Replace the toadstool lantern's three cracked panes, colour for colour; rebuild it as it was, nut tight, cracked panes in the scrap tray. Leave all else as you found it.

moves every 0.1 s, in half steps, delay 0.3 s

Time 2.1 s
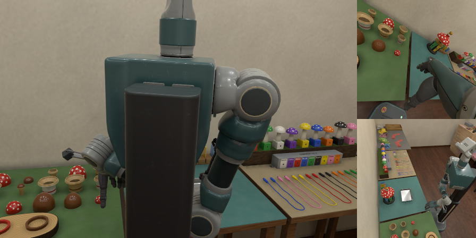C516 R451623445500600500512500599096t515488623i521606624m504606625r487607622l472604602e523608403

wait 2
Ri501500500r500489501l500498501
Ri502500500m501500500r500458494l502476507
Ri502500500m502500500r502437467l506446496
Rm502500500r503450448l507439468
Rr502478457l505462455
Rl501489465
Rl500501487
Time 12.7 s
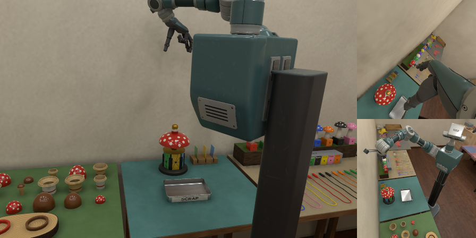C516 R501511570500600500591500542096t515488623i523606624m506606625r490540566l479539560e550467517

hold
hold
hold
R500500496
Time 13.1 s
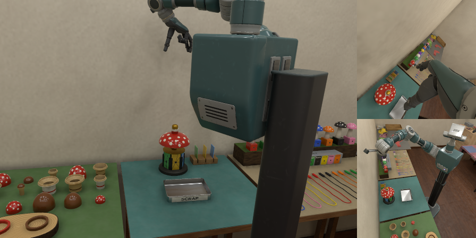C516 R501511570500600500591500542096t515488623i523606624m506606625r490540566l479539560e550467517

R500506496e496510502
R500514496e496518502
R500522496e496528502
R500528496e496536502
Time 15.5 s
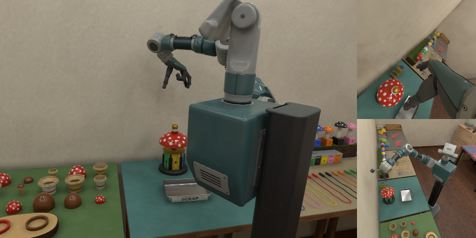C516 R501554570500600500591500542096t515488623i523606624m506606625r490540566l479539560e550508518

R500542496e496548502
R500542496e496548502
R500544496e496548502
R500542496e496548502
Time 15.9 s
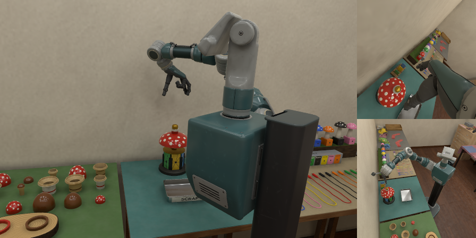C516 R501563570500600500591500542096t515488623i523606624m506606625r490540566l479539560e550516518

R501544497e496548502
R501542497e496548502
R500544496e496548502
R500544496e496548502
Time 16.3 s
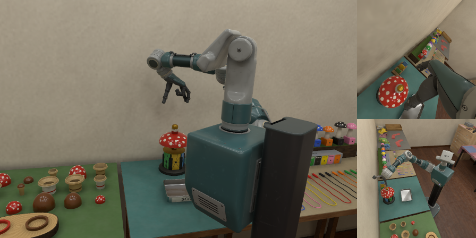C516 R501572570500600500591500542096t515488623i523606624m506606625r490540566l479539560e550525518

R500542496e496548500
R499534498e495546498
R498524496e493538499
R500516496e496524500
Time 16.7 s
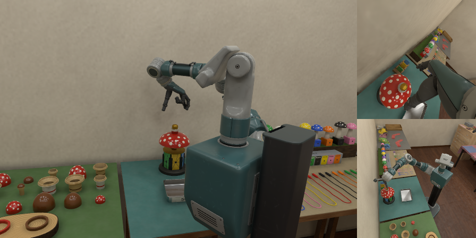C516 R501581570500600500591500542096t515488623i523606624m506606625r490540566l479539560e550535518

Re498512501
hold
hold
hold
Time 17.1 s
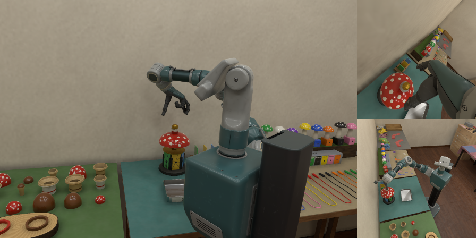C516 R501586570500600500591500542096t515488623i523606624m506606625r490540566l479539560e550542517

R502524495t500504501i500493501m500496500
R506546493i500492501m500495500
R509558494t500504501i500493501m500495500
R507554495t500507501i501495500m500495500
R502550495i501495500m500495500
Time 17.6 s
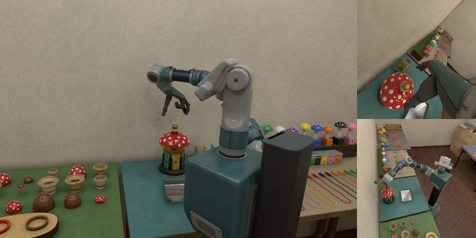C516 R501587570500600500591500542096t515489623i523603625m506605625r490540566l479539560e550542518

R500544494t500505500i500496500m500495500
R500526496t500503500i500496500m500495500
Rt500503500i500495500m500495500
Rt500504500m500495500
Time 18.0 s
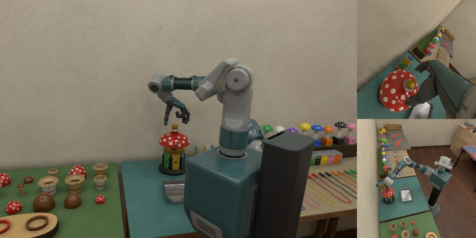C516 R502599569500600500591500542085t515497625i524594626m506598625r490540566l479539560e553546521

Ri500496500m500495500
Rt500503500i500495500m500495500
Rt500503500i500495500m500495500
Rt500503500i500495500m500495500
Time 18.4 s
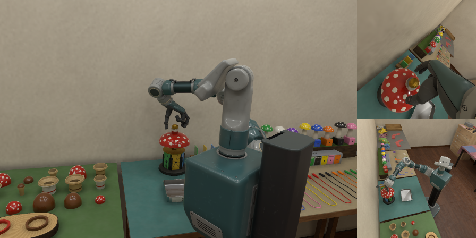C516 R502602569500600500591500542076t515500625i524589625m506593625r490540566l479539560e553547522

Rt500503500i500495500m500495500
Rt500503500i500495500m500495500
Rt500503500i500495500m500495500
Rt500503500i500495500m500495500
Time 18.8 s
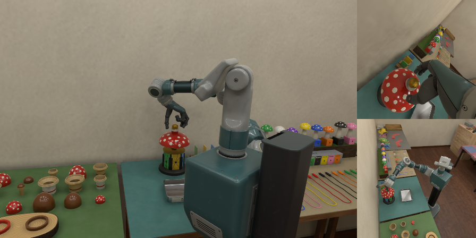C516 R502602569500600500591500542066t515504625i524584625m506587625r490540566l479539560e553547522

Rt500504500i500495500m500495500
Rt500504500i500495500m500495500
Rt500504500i500495500m500495500
Rt500505500i500495500m500495500
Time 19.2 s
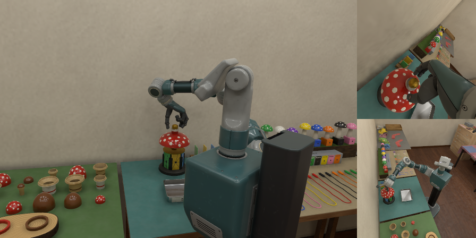C516 R502602569500600500591500542055t515508625i524577626m506580625r490540566l479539560e553547522

Rt500505500i500494500m500495500
Rt500505500i500494500m500495500
Rt500505500i500494500m501495500
Rt500506500i500494500m501495500
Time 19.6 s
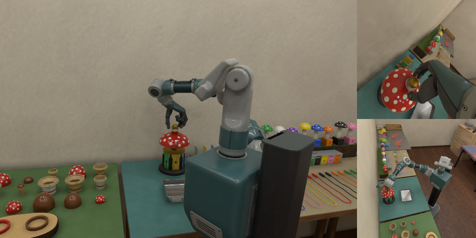C516 R502602569500600500591500542045t515512625i524571626m506574625r490540566l479539560e553547522

Rt500506500i500499500m500495500
Rt500506500m500495500
R498500496t499506500m500495500
Rt499506500m500495500e497496497
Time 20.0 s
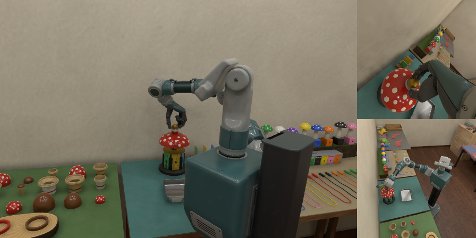C516 R502602569500600500591500542031t515519625i524564626m507567625r490540566l479539560e553547522

Rt500505499i499495499m500498499
Rt501512497i499492498m499494497r500500498l500500498
Rt502519494i498489496m499491495r500500497
Rt502521493i498488496m499490495r500500497l501500497
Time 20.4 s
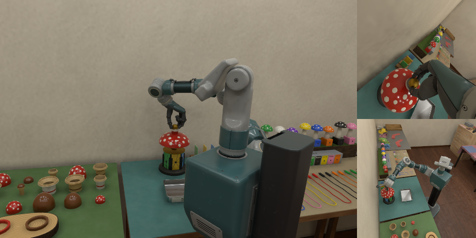C516 R502602569500600500591500542025t515525625i524565626m507563626r490540566l479539560e553547521

Rt502517495i498490497m500492496r500500497
Rt502514497i499492498m500493498r500500497l501501497
Rr500500497
Rr500500497l500500498
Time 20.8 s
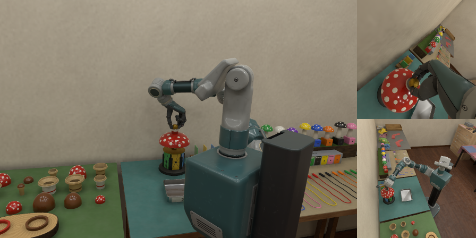C516 R502602569500600500591500542022t515526624i524563625m506562625r490540564l478539558e553547521

Rm500493497r500500497l500500498
hold
Rr500501498l500501498
R498498496500492500500
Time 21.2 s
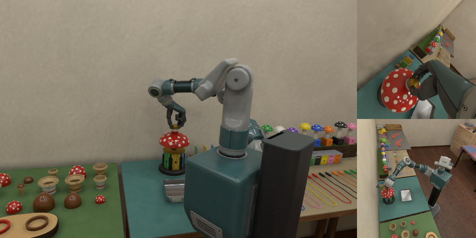C516 R502602569500600500591500542022t515526625i524563626m506562626r490540560l479540554e553546521

R498498496500476500500
R498498496501448502500r500501499l500501499
R498498496501414502500t501516496i498490497m500492497
R498498496501390502500t500517495r500501499l500501499e606518515
R498498496500382500500t500518494i498489496m500491496r499501499e617546522
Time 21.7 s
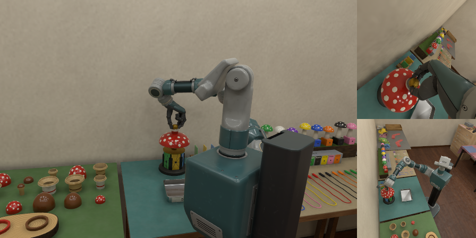C516 R502602569501600500588499548022t516526625i524564626m506562625r490541558l478541552e555546521

R498496496500382500500t500519494i498488496m500490496
R498496494500382500500t499519494r500501499
R497496493501382502500
R497496493501384502500e584554498
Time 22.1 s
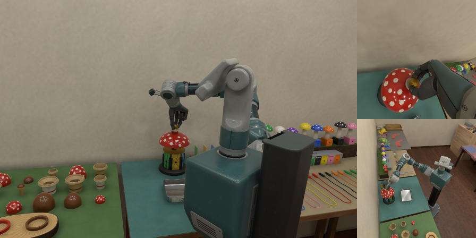C516 R502602570500600500538500593021t517527624i524564626m506562625r490542556l478542551e574549524

R499496492501388502500e564548498
R499496492501394502500e541542501
R500496494501398502500e519536505
R500496494500400500500e496538512
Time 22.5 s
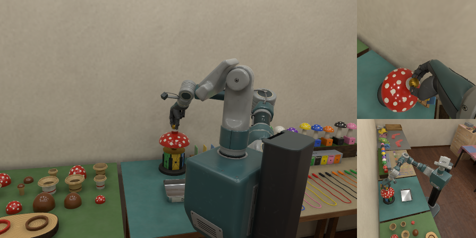C516 R502602570501600500458501591021t515527624i525564626m507563626r490543556l478542551e593560525

R500496494500400500500t503518495m499488495e474546521
R502496495497396499500e452546526
R502496495497388499500
R502496495497382499500
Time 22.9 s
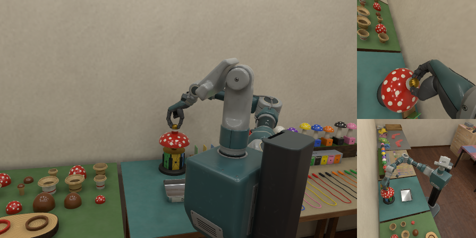C516 R501602570501600501409500541021t514527624i525564625m507563626r490543556l478542551e598567526

R502496495498380501500
R501498493498400501500e384494513
R501498493500432500500t501518495i498489497m500490496
R504496494502464499500t500509498i499495499m500496498
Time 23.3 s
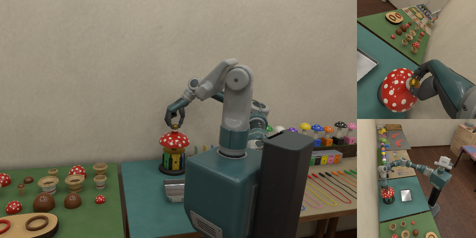C516 R501602569501600500406501466021t516527624i524564625m506563625r490543556l478542551e585573531

Rt500501500i500501500m500501500
Rt500499500i500502500m500501500
Rt501499500i500502500m500501500
Rt501498500i500502500m500501500
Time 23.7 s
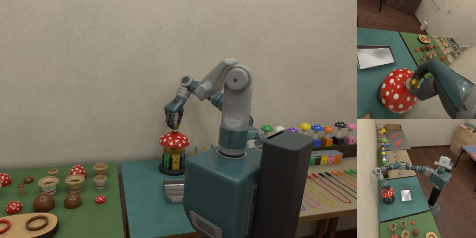C516 R501602569499600500434499425021t515526624i524563626m506562625r490543556l478542551e568572532

Rt501497500i500503500m500502500
Rt500494500i500508500m500509499r500498503l500500502
Rt499496500m501510499r500498506l501498505
Ri499505500m501506499r500498506l501497505
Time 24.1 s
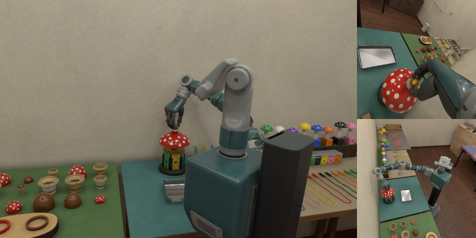C516 R502602569499600500436500423026t515525625i524565626m506566626r490543556l478542551e568572532

Rm500501500r500500503l501498505
Rr500500502l500500503
Rr500500502l500500502
R498498496500528500500m500499500r500499503l500500502
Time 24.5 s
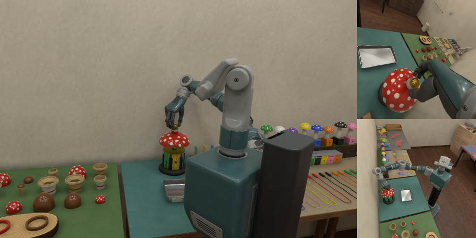C516 R502602569500600500436500423040t515520625i524573626m506575625r490541561l479540555e568572532

R499498498500570500500t500501500r500500502e580502495
R504498498500602500500r500500502
R505496496501614502500
R500496496501612502500e593500479
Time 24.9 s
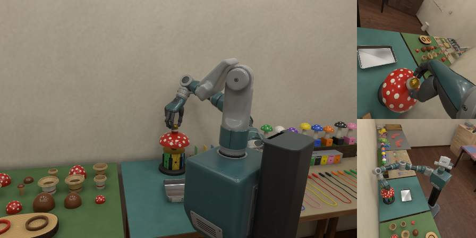C516 R501602569500600500432500427040t515519625i523574626m506574625r490540564l479539559e570572532

R496496495501608502500
R496498495501604502500
R498500496501604502500e533484485
R501498497501604502500
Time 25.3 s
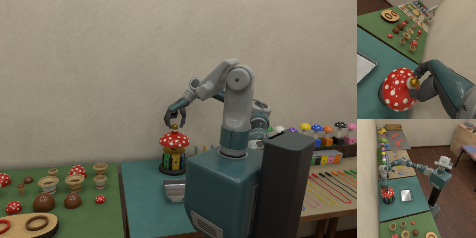C516 R502602569501600500400501492039t515520625i523574626m506574625r490540566l479539560e591573529

R498496496501606502500
R498498496501608502500
R499500498500612500500e447462507
R499500498500614500500
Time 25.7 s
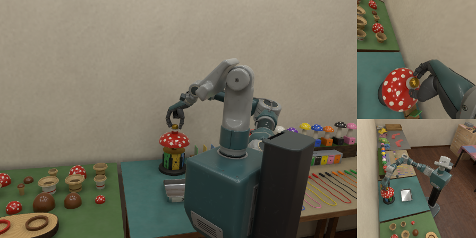C516 R502602569501600500415501553039t515520625i523574626m506574625r490540566l479539560e598569526

R499498498500616500500e410456506
R501500497499616498500
R503498497497616499500e394472500
R503500497497614499500t500504500i500495500m500497500e393478496
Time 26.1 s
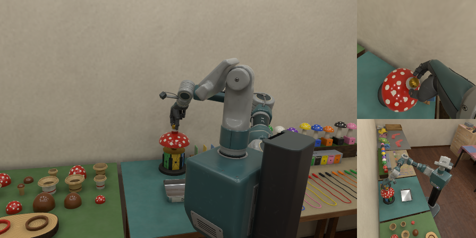C516 R502602569499600500484500599039t515520625i523574626m506574625r490540566l479539560e588562527

R500500496497614499500t500506500i500494500m500495500e391478488
R500500496499604498500i500494500e398476483
R500498494499566498500t500505500i500494500m500495500
R502498495500526500500t500499500i500494500m500495500
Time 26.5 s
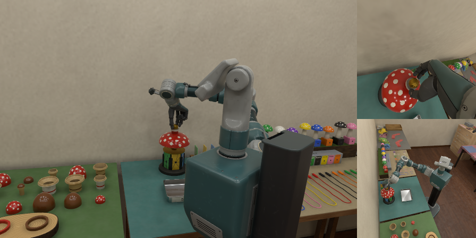C516 R502602570499600500560500580037t515521625i523573626m506573625r490540566l479539560e568556527

R503500497i500493500m500495500
R501500497500500500500i500499499m500495500
R498498496m500495500
Rm500495500
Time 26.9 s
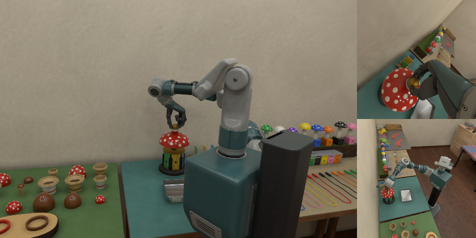C516 R502602569500600500590500543026t515526625i524566626m506567625r490540566l479539560e556553525

R500498496500490500500t500507499i499495500m500498499
R500500496500474500500t501515497i499491499m500495497r500500498l500500498
R500500496500444500500t502522494i499488497m500491495r500500497e544490502
R500500496500412500500t501515496i499491497m500494497l501500497
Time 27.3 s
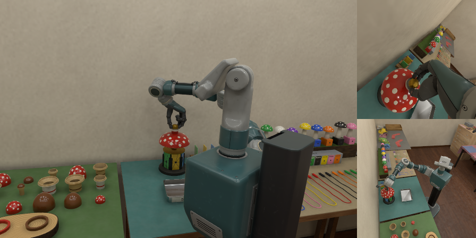C516 R502602569500600500591500542026t515523625i524565625m506562626r490540566l479539560e555553525

R500500496500390500500r500500497
R498500496501382502500t500514496i498490497m500493497r500500497l501501498e609516503
R498500494501380502500t500516496i498489497m500492497l500500498
R498498494500380500500t500518495i498488496m500491496r500500497l500500498
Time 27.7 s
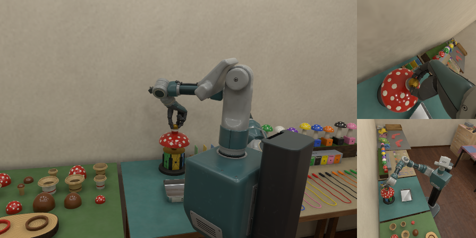C516 R502602569500600500576500565022t516526624i524563626m506562625r490540564l478540558e564551525

R498498494500382500500t500519495i497487496l500500498e594550498
R499498492500384500500t500518495m499490496r500501497l500501498
R499498492501388502500l500501498
R501500493501394502500
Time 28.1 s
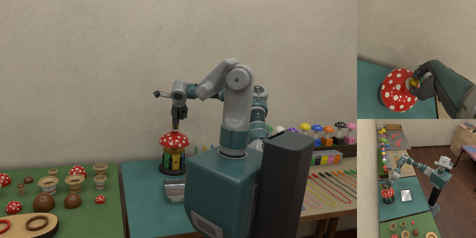C516 R502602570500600500495500600022t516527624i525564626m507563625r491540560l479540555e585557526

R501498493501400502500t502517495i498486495r499501499l500501498e518530501
R501498493500402500500
R502498495500402500500e473538519
R502498495497396499500r500501499
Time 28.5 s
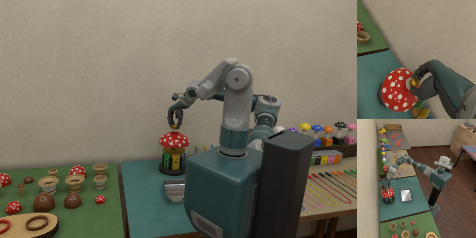C516 R502602570500600500426500568022t514527624i523564626m506564625r491541557l479541552e598566525

R504500494497390499500
R502500495497386499500
R504500494497382499500
R504500494497400499500e386494512
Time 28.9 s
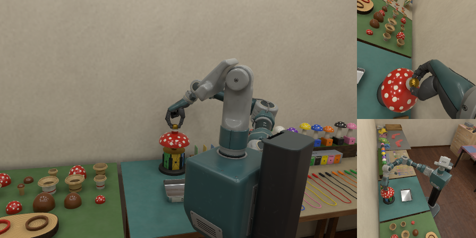C516 R501602570500600501400500505022t514527624i524564626m506563625r490542557l478542551e594572528

R504500494498432501500t503517495m500490496r500501500
R504498494500464500500t501509498i499494498m500496498
Rt500501500i500501500m500501500r500499500
Rt500499500i500502500m500501500r500499500
